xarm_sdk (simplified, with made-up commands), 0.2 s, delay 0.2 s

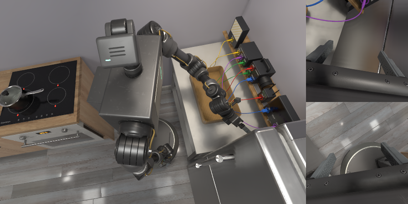R 121 -251 621, -27 -40 -88, -96 11 24, 110. L 575 -31 1078, 72 -24 -65, 29 -75 60, 110. Base. Camera 198 -327 1968, -13 41 -90, 99 11 -9
right.set_servo_cartesian([120.6, -250.8, 620.5, 164.5, -24.3, -90.1])
right.set_gripper_position(850)
left.set_servo_cartesian([575.2, -31.3, 1078.0, 137.3, -28.3, 44.8])
left.set_gripper_position(850)
base.move(0.0, 0.0, 0.0)

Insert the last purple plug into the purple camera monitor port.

finish()
